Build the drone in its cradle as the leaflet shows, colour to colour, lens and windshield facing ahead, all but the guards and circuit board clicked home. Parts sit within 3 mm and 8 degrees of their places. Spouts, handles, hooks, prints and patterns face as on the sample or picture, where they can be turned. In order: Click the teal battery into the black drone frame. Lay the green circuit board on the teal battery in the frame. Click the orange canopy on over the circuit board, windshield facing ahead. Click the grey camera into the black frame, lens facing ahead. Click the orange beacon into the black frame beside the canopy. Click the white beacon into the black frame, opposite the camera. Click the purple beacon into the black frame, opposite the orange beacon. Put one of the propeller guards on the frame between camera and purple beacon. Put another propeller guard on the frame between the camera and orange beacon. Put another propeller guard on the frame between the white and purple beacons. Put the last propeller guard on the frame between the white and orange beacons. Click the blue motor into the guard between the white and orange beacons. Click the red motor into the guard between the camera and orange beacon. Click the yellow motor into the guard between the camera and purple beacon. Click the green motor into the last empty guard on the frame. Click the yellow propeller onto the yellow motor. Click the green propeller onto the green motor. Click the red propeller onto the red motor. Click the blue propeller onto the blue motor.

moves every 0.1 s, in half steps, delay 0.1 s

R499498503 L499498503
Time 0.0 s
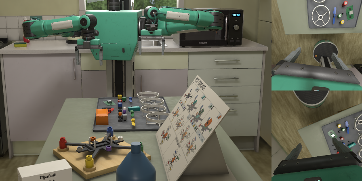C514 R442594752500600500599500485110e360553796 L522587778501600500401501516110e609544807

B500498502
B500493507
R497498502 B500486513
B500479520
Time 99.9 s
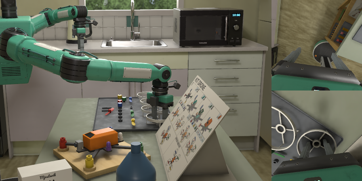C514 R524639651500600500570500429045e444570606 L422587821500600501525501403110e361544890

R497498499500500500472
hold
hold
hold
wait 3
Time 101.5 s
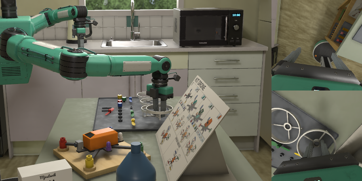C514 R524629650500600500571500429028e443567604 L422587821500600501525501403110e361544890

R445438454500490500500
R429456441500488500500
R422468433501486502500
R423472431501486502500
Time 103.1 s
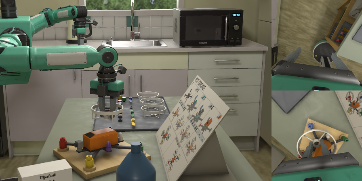C514 R474611584500600501592500461028e382556572 L422586821500600501525501403110e361544890

R468494402497486499500e470498498
R472492400497488499500e480498498
R476492399500488500500e488498500
R479494397500486500500e504500500
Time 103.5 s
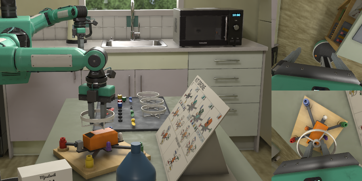C514 R467610562500600500596500471028e375556572 L422586821500600501525501403110e361544890

R484498396498486501500e513502501
R487506402497488499500e517502501
R488524422497490499500
R492540446499492498500
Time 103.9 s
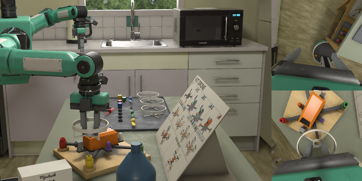C514 R464611540500600501598500480028e376556572 L422586821500600501525501403110e361544890

R496542474
R498534494
R498524501
R497516502
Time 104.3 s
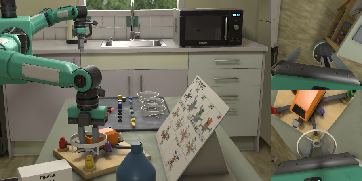C514 R464620534500600500599500483028e379556572 L422587821500600501525501403110e361544890

hold
hold
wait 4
R499496503
hold
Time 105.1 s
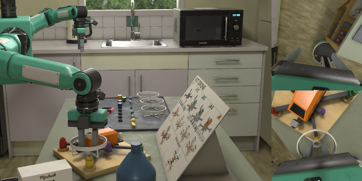C514 R464622534500600500598500483028e379556572 L422587821500600501525501403110e361544890

R499498503500498500500
R497498502
hold
R497504499
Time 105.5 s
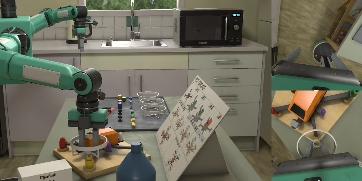C514 R464622535500600500599500484028e379556572 L422587821500600501525501403110e361544890

R497514499
R498520501
R498520501
R497516502
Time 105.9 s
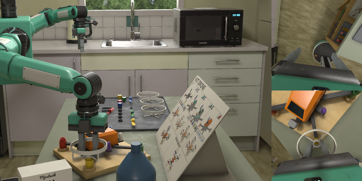C514 R464626535500600501599500483028e379556572 L422587821500600501525501403110e361544890

R497510502
hold
hold
hold
R498500501500500500510
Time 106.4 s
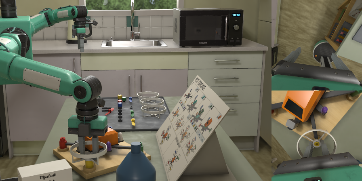C514 R464628535500600500599500483028e380556572 L422587821500600501525501403110e361544890

hold
hold
hold
R498488501
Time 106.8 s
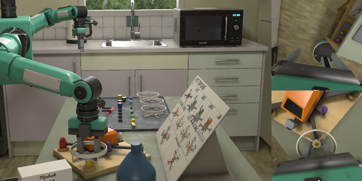C514 R464628535500600500599500483038e380556572 L422587821499600501525501403110e361544890

R498474501
R498456501
R497442502
R502436515500500500508e494504499
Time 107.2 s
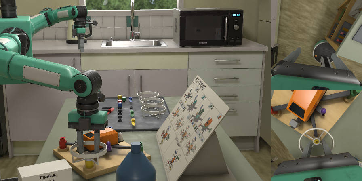C514 R464622535500600500599500483038e379556572 L422587821500600501525501403110e361544890

R511436536500502500500e497508499
R524450563
R533474586500502500500
R536492598500504500500
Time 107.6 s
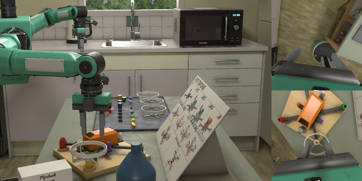C514 R467610544500600500598500482046e378556572 L422586821500600501525501403110e361544890

R537500602
R537502602500502500500
R538502601500504500500
R538502601
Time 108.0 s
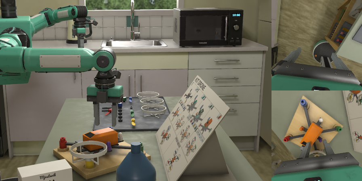C514 R476611566500600500598500480046e382556572 L422587821500600501525501403110e361544890

R538502601502502499500
R537500602502502499500
R537498602500504500500
R537498602
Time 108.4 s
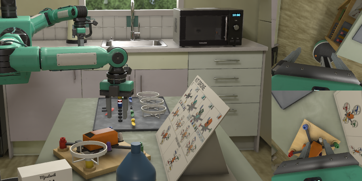C514 R483611585500600500598500478046e390557574 L422587821500600501525501403110e361544890

R538500601500502500500
R538498601502504499500
R537498602
R536500601500502500500e570504529 Le503500498
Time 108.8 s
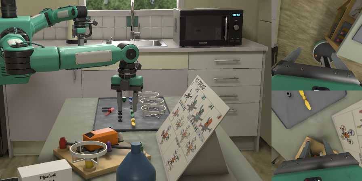C514 R493612610500600500597500475046e403559577 L422587821500600501525501403110e361544890

R537502600500502500500
R538504601500504500500
R536512601500504500500
R537516600
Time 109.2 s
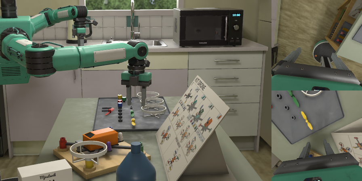C514 R501613632500600500596500473046e418560584 L422587821500600501525501403110e361544890

R536518598502502499500
R536522598502504499500
R535526596e567510557
R535530596499502498500e570508565
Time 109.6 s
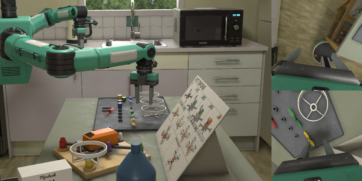C514 R509618653500600500596500471046e433563595 L422587821500600501525501403110e361544890

R535530596499504498500
R533530588
R528526577502502499500
R520520558
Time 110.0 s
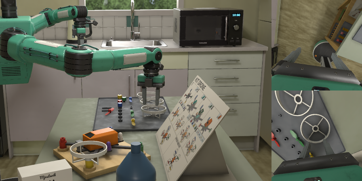C514 R517625673500600500595500469046e447565608 L422587821500600501525501403110e361544890

R513512539
R507504522
R503500508500502500500
hold
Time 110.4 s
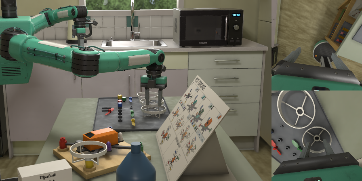C514 R520627681500600500595500468046e452567616 L422587821500600501525501403110e361544890

hold
R497498499
hold
hold
R496500498
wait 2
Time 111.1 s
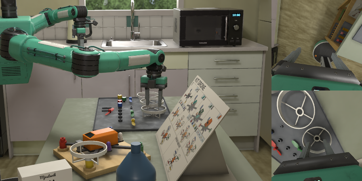C514 R520627681500600500595500468046e452567616 L422587821500600501525501403110e361544890

hold
R499512498
R499526498
R497540499
R497546499
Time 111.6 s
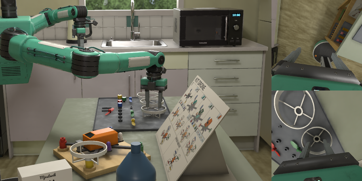C514 R520630681500600500595500468046e452569616 L422587821500600501525501403110e361544890

R497538499
R497524499
R500510500
hold
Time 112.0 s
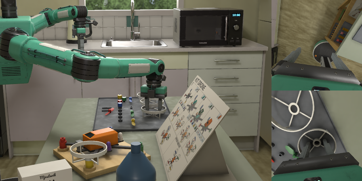C514 R519638681499600500595501468046e452572617 L422587821500600501525501403110e361544890

hold
R497498499499500498472
hold
hold
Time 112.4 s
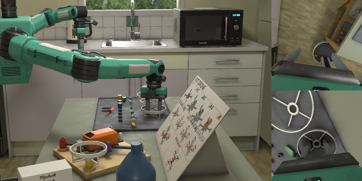C514 R520639681500600500595500468042e452572617 L422587821500600501525501403110e361544890

hold
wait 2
R497484499
R497468499
R498452501
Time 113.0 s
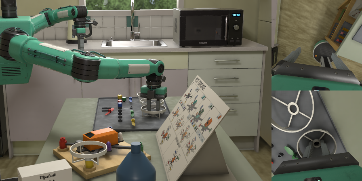C514 R519638681500600500595500468028e452572617 L422587821500600501525501403110e361544890

R496442498
R488432484501508502500
R474428467501520502500
R455440444500526500500
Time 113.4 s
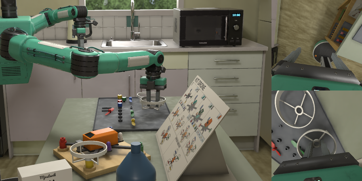C514 R519626679500600500594500465028e451567614 L422587821500600501525501403110e361544890

R442456428500528500500
R435468420500530500500e436478429
R434474419500532500500e431482433
R434476419500532500500
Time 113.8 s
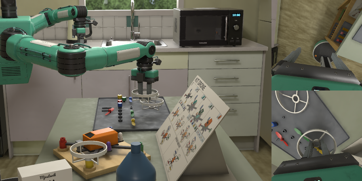C514 R507616665501600500585500447028e439563600 L422587821500600501525501403110e361544890

R434480419499530503500
R434484419499530503500
R433488417500530500500
R433490417500530500500
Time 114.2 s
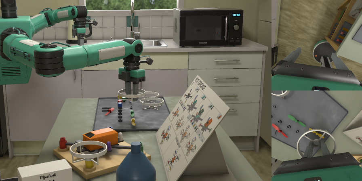C514 R494612647500600500570500428028e422560587 L422587821500600501525501403110e361544890

R433492417500530500500
R433494417498530501500
R433496417498530501500
R433498417501530502500
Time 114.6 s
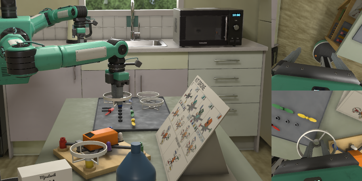C514 R479611629501600500552500414028e402558577 L422587821500600501525501403110e361544890

R434498419500530500500
R433496417500530500500e408490485
R431494418500530500500e406496491
R431494418500530500500
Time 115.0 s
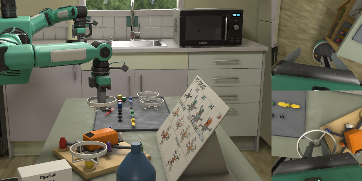C514 R465611611500600500531500405028e380556572 L422587821500600501525501403110e361544890

R433494417498532501500
R434492419498532501500
R434494419500530500500e420494508
R434498419500530500500e427498511
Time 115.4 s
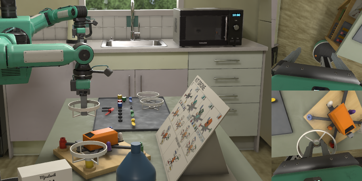C514 R451610593500600500508500400028e360554572 L422587821500600501525501403110e361544890

R435506420498528501500e432498512
R448524436498524501500e450498511
R463542457500518500500
R480544480
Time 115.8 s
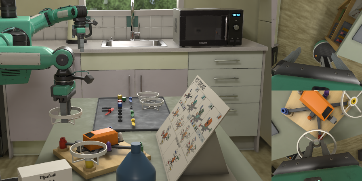C514 R439612576500600500487500401028e345553575 L422586821500600501525501403110e361544890

R492534495
R498524501497500499500
R498516501
R498508501
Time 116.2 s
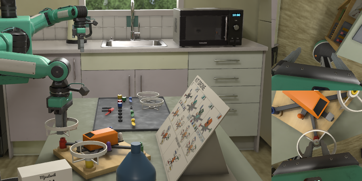C514 R436620573500600500483500401028e344553575 L422587821499600501525501403110e361544890

hold
R498498501
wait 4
R499498503
hold
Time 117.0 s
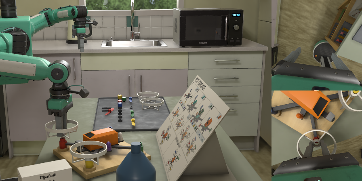C514 R436622573500600500483500401028e344553575 L422587821500600501525501403110e361544890

hold
hold
R498504501
R497512502
R497520502500502500500
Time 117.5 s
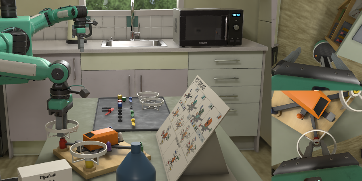C514 R436622574500600500483500401028e344553575 L422587821500600501525501403110e361544890

R498522501e506508498
R498516501
R497510499
R497504499
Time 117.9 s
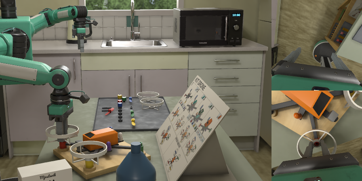C514 R437627574500600500482500402028e345554575 L422587821500600501525501403110e361544890

hold
R498500501
hold
R498500501500500500510
hold
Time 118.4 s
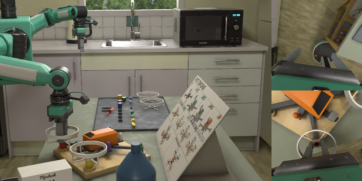C514 R436628574500600500482500402028e345554575 L422587821500600501525501403110e361544890

hold
hold
R498496501
R498482501
R498466501
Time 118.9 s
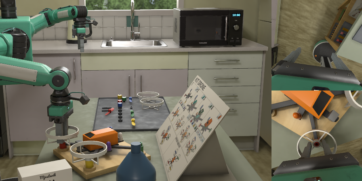C514 R436628574500600500482500402038e345554575 L422587821500600501525501403110e361544890

R498450501
R500440504500500500508e491502501
R511436524
R527442547
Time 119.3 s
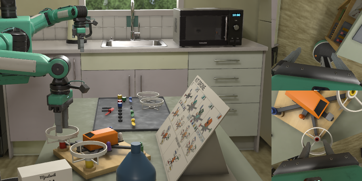C514 R437616574500600500482500402046e344553575 L422586821500600501525501403110e361544890

R542464570
R551484588
R556496595e572508487
R556502595502502499500e582512491
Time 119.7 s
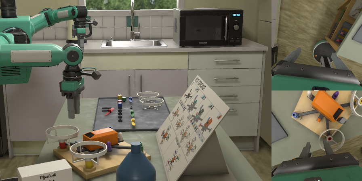C514 R446610591500600499482499402046e353553573 L422587821499600501525501403110e361544890

R556504595e588512494
R556502595e593510498
R556502595e599508503
R556502595e602512508
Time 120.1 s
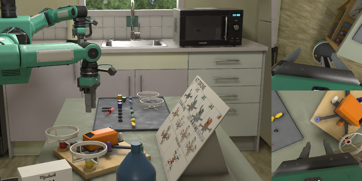C514 R459611611500600500481500402046e372555572 L422586821500600501525501403110e361544890

R555500593
R555498593500502500500
R556500595
R556500595
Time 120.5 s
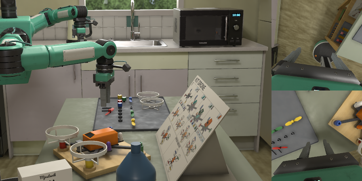C514 R471611631499600500480500402046e394557575 L422587821500600501525501403110e361544890

R555498593
R553498594
R556502595e601506554
R556504595501502497500
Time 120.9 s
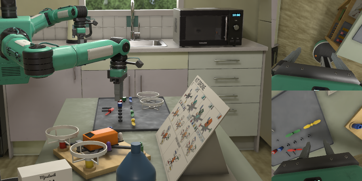C514 R483612652499600500481500402046e416560583 L422587821500600501525501403110e361544890

R555508593
R554514592
R555516593500500500500
R555520593
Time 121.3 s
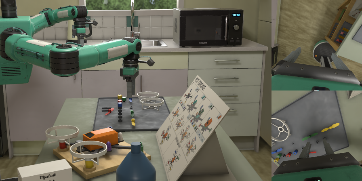C514 R496614672500600500479500402046e436562597 L422587821500600501525501403110e361544890

R554524592
R552528590
R551532588501502497500e556514585
R549532585e554508589
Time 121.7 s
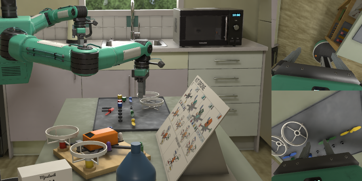C514 R508620693499600500479500402046e451566615 L422587821500600501525501403110e361544890

R546528575e543514582
R539524565e535514573
R527516547e523510554
R517508527e514510536
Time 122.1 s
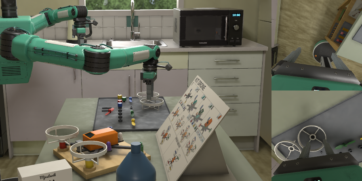C514 R516626707500600500478500402046e461568632 L422587821500600501525501403110e361543890

R508502512e508502521
hold
R499498498500500500500
hold
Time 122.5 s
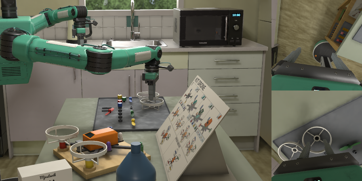C514 R519627711500600500478500402046e463569637 L422587821500600501525501403110e361544890

R497500499
R497512499
R498526497
R498540497
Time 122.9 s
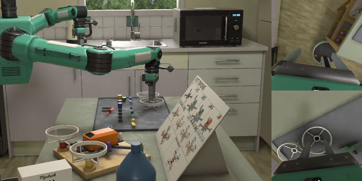C514 R519629711500600500478500402046e463569637 L422587821500600501525501403110e361544890

R499546498
R499538498
R499522498
R497510499
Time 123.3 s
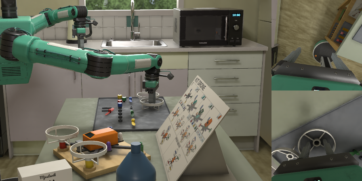C514 R519637711500600500478500402046e462573637 L422587821500600501525501403110e361544890

hold
hold
R499498498500500500472
hold
hold
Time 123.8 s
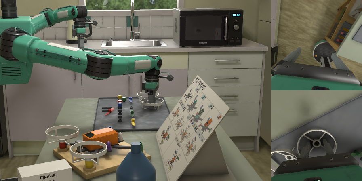C514 R519639711500600500478500402044e462574637 L422587821500600501525501403110e361544890

hold
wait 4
R498498497
hold
hold
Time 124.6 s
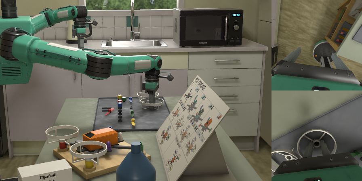C514 R519639711500600500478500402028e462574637 L422587821500600501525501403110e361544890

hold
R499484498
R499468498
R500452500
R498442497500502500500
